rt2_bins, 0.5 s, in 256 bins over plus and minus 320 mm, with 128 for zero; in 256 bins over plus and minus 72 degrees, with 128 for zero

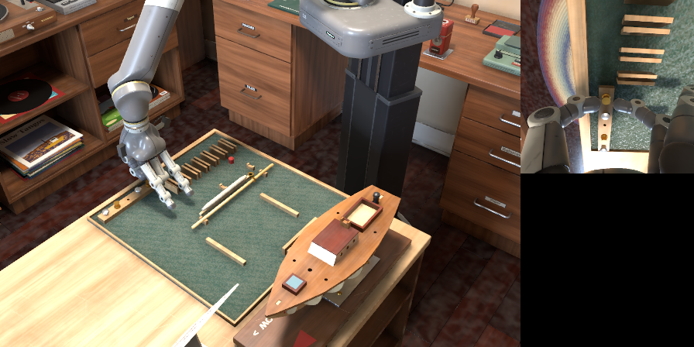R 661 30 854, 0 0 -100, -38 92 0, 19, tips 0 -22 158, 30 124 158, 0 20 160, -30 122 160. Base. Camera 888 1158 1806, -34 -69 -64, -89 46 -2

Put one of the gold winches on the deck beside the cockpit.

0 128 128 127 128 128 128 242 128 130 128 128 128 128 128 125 128 128 128 128 128 128 128
